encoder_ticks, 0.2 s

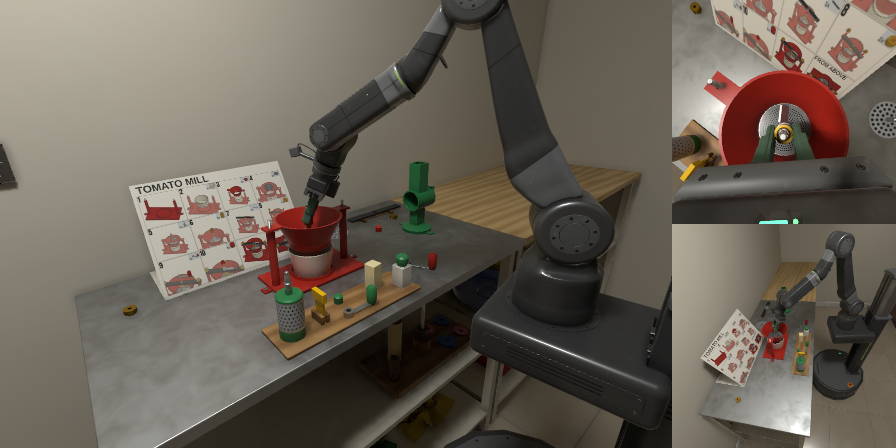R joints -22 33 88 6 36 -15, 599 159 166, 34 20 -92, 53 -85 1, 23. Torso joints 483. Base. Camera -53 730 475, 65 -67 -36, -73 -68 -4
1803,2428,3052,2121,2454,1878,23,483,0,0,2048

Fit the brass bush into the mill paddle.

1802,2433,3056,2122,2444,1878,0,483,0,0,2048
